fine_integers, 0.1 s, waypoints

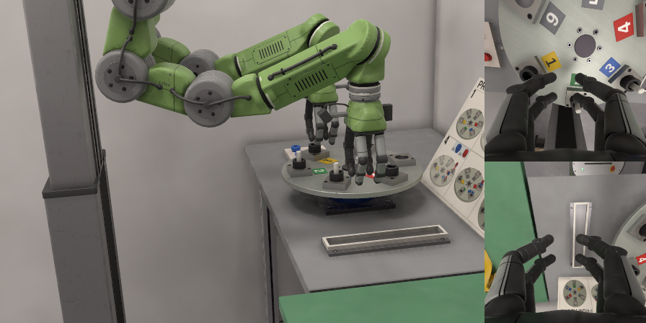R 475 -283 182, 0 0 -100, -1 100 0, 34, tips 19 -25 146, 18 25 146, -18 24 147, -18 -25 147. L 468 64 157, -1 -1 -100, 8 -100 1, 27, tips 18 22 146, 18 -21 147, -18 -21 147, -18 21 147. Base. Camera 111 -1532 645, 9 94 -31, 99 -12 -6
47462,-28338,18250,145,-31376,-33,3352,1860,-2487,14650,1842,2465,14638,-1842,2441,14663,-1842,-2462,14687,46813,6412,15672,31297,1306,-93,2739,1842,2191,14639,1843,-2148,14677,-1842,-2120,14657,-1842,2119,14654,0,0,0

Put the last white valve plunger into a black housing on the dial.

47430,-28335,18285,-6,-31416,7,3355,1875,-2398,14662,1842,2558,14680,-1842,2496,14665,-1842,-2426,14692,47755,14038,14998,31409,900,-15,2856,1842,2232,14636,1842,-2140,14682,-1842,-2038,14590,-1842,2030,14587,83,11,-1
